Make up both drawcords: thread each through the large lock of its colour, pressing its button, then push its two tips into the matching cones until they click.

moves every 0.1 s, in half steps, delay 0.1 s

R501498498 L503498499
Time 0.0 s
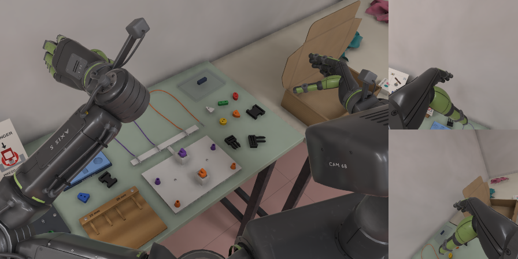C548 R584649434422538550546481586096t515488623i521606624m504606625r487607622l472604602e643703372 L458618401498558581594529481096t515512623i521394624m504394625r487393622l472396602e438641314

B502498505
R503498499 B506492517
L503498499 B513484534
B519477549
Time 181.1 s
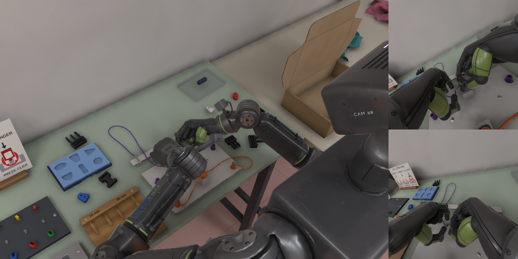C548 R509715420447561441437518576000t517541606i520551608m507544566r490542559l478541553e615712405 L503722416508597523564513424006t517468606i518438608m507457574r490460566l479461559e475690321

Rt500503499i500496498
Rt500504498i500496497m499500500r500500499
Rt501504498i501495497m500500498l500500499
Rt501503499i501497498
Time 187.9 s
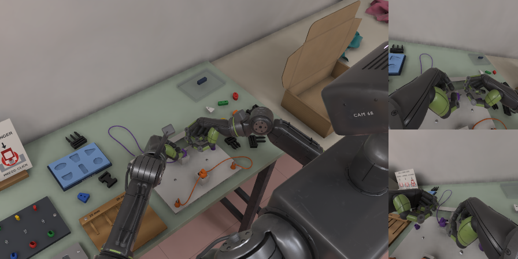C548 R516717426440565453435495576000t517537606i519556607m507543571r490541562l479540556e627713403 L506710419567560543563483424000t518463607i519443608m506456574r490459566l479461559e474691305

R490504493500486500500t500495500m500500503r500500502l500500502 L520502513t500498500i501505500
R490504493500488500500r500500502l500500502 L516508509t500498500i500503500
R490502493499490502500r500500502l500500501 L511512505t500496500
R491502490500492500500t501500500i500499500 L508510501t500495500
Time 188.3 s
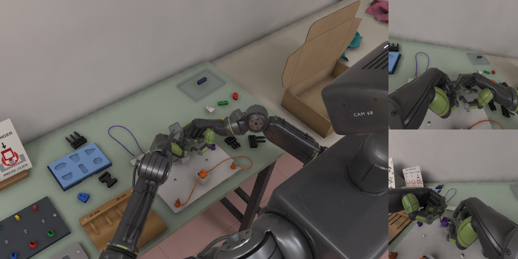C548 R513719424445564447428495569008t517530606i518564608m507543574r490541565l479539560e625711407 L510712422567560543564483425000t518461607i519448608m506456574r490459566l479461559e476693309

R491502490500496500500t501501500r500499501 L504508500t500499499i500502499
R494500493r500499501 Lt500498498i501504498m500500498r500500498l500500499
Lm500500497r500500497l500500498
Lm500500497l501500497
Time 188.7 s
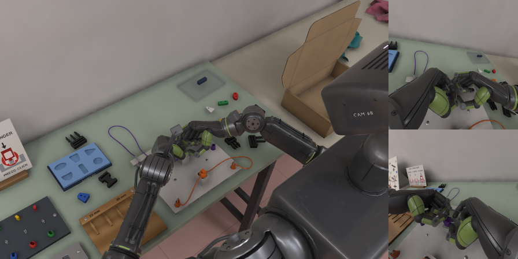C548 R512719423446564446426495567007t518531606i518563608m507543575r490540566l478539560e624711407 L510714422567560543564483425000t518460607i520449608m506456572r490459564l478461558e477694309

Lm500500497r500500497l501499498
Lm500500497l500499498
L500500500r500499498
L500502500
L503502499
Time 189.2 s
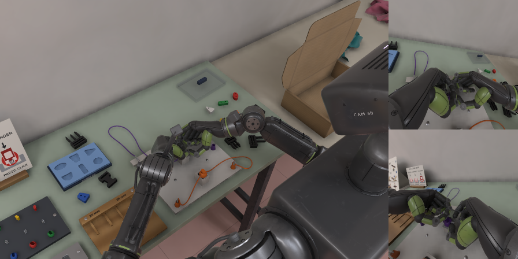C548 R512719423446564446426495567007t518531606i518563608m507543575r490540566l478539560e624711407 L510714422567560543564483425000t518460607i520449608m506456569r490459561l478460555e477694309

L503502499
L503502499i500502498
L501502498t500498498
L501502498
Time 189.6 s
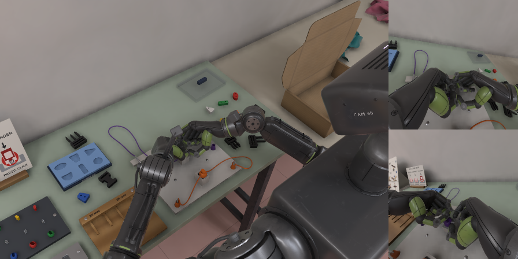C548 R512719423446564446426495567007t518531606i518563608m507543575r490540566l478539560e624711407 L510715422567560543564483425000t518460606i520449608m506456569r490459561l478460555e477694309

L501504498
L503504499t500497499
L503498499t501495498i501504498m500500498r499500498l500499499
L501496498t501494498i501505498m500500497r499500497l501499498
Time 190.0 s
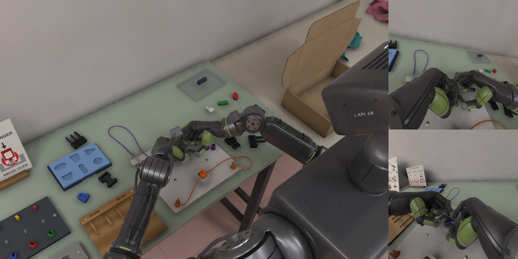C548 R512719423446564446426495567007t518531606i518563608m507543575r490540566l478539560e624711407 L510715422567560543564483425000t518460606i520449607m506456568r490459561l478460555e477694309

Lm500500497
Lm500500497r500499497l500499498
Lm500499498l500499498
Lm500499498
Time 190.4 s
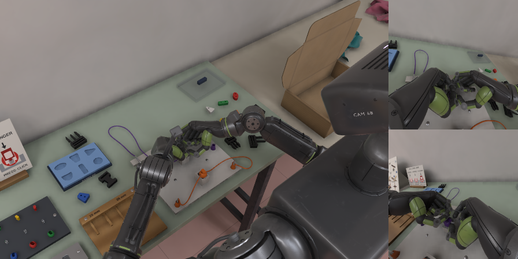C548 R512719423446564446426495567007t518531606i518563608m507543575r490540566l478539560e624711407 L510715422567560543564483425000t518460606i520449608m506456564r490458557l478459552e477694309

L503498499t500496498i500504498m500499498r500499498l500499498
L503500499t500499499i500501499m500500501r500499500l500501500
Lm500501503r500500502l501501502
Lt500498498i500502498m500501504r500501503l501502503
Lt500495497i500504497m500500501l501500501
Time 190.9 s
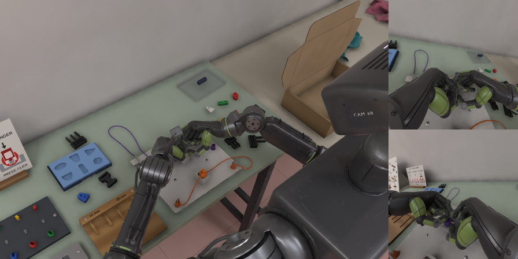C548 R512719423446564446426495567007t518531606i518563608m507543575r490540566l478539560e624711407 L510715422567560543564483425000t518460606i520449608m506456565r490457558l478459552e477694309

Li501505498m500499499r500500499
Lt501495498i501505498m500499498r500499498l500499498
Lm500500498
Lt501494497i501505497m500500498r500499498
